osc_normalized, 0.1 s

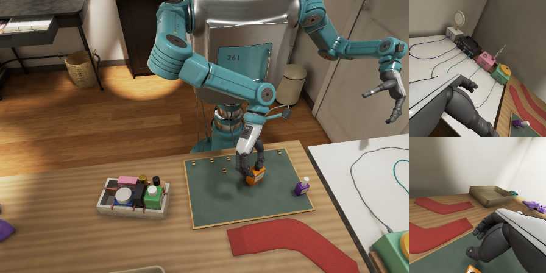R 540 -59 144, 37 26 -89, 54 -84 -2, 28, tips 15 25 125, 21 68 126, 4 68 125. L 403 401 208, 43 -81 -41, -68 -59 44, 96, tips 15 12 123, 21 -106 124, 4 -106 125. Base. Camera 983 -286 802, -67 11 -74, 16 99 0

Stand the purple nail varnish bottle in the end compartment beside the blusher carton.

[0.016, 0.109, -0.007, 0.011, -0.005, 0.112, 0.41, 0.000, 0.000, 0.000, 0.000, 0.000, 0.000, 0.000, 0.000, 0.000, 0.000, 0.000, 0.000, 0.000, 0.000, 0.000, -1.00, 0.000, 0.000, 0.000, 0.000, 0.000, 0.000, 0.000, 0.000, 0.000, 0.000, 0.000, 0.000]
